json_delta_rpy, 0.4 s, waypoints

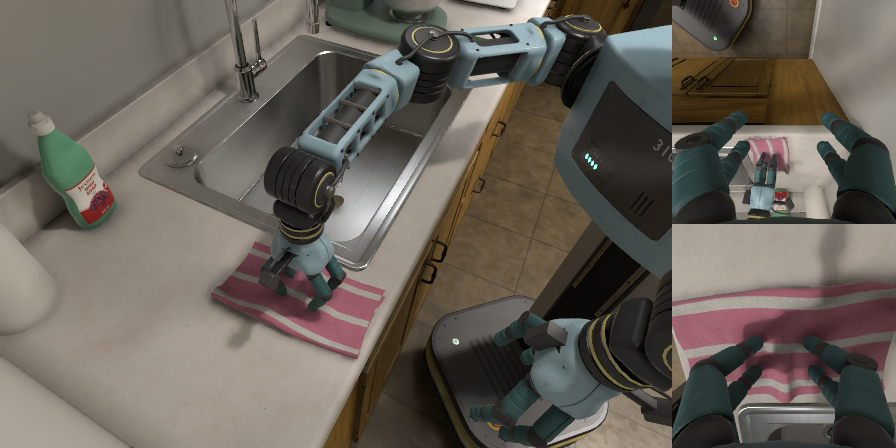R 602 -31 187, 7 6 -100, 71 -70 0, 40, tips 19 -29 130, 19 27 131, -19 35 131, -19 -34 131. L 426 217 296, 25 -24 -94, 71 71 1, 77, tips 18 46 132, 19 -46 131, -19 -47 131, -19 46 131. Camera 652 325 775, -18 -61 -77, -96 29 0

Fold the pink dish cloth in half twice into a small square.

{"right": {"position": {"x": -0.4, "y": 0.8, "z": -1.9}, "rotation": {"roll": 0.9, "pitch": -0.4, "yaw": 0.0}, "grip": 0.45, "thumb": {"thumb_x": 0.0, "thumb_y": -4.6, "thumb_z": 0.3}, "index": {"index_x": 0.0, "index_y": 6.1, "index_z": -0.1}, "middle": {"middle_x": 0.0, "middle_y": -0.3, "middle_z": 0.6}, "ring": {"ring_x": 0.0, "ring_y": -2.5, "ring_z": 0.6}}, "left": {"position": {"x": 0.4, "y": -0.1, "z": -0.4}, "rotation": {"roll": 0.0, "pitch": 0.1, "yaw": 0.0}, "grip": 0.68, "thumb": {"thumb_x": 0.0, "thumb_y": 0.2, "thumb_z": 0.0}, "index": {"index_x": 0.0, "index_y": 0.2, "index_z": -0.1}, "middle": {"middle_x": 0.0, "middle_y": 0.3, "middle_z": 0.4}, "ring": {"ring_x": 0.0, "ring_y": -0.1, "ring_z": 0.0}}}
